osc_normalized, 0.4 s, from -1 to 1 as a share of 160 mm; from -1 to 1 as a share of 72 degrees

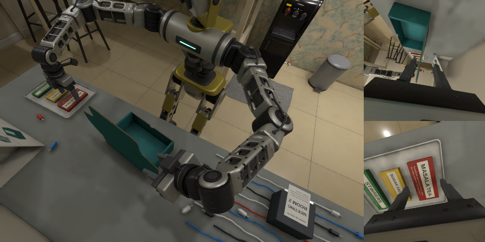R 476 -384 901, -1 0 -100, -14 99 0, 78. L 556 195 1091, -3 -77 -64, 100 -3 -1, 46. Base. Camera 684 328 1579, -49 -26 -83, -57 82 8

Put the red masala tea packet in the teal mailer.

[-0.005, -0.002, -0.151, 0.000, 0.000, 0.000, -0.42, 0.000, 0.000, 0.000, 0.000, 0.000, 0.000, 0.17, 0.000, 0.000, 0.000]
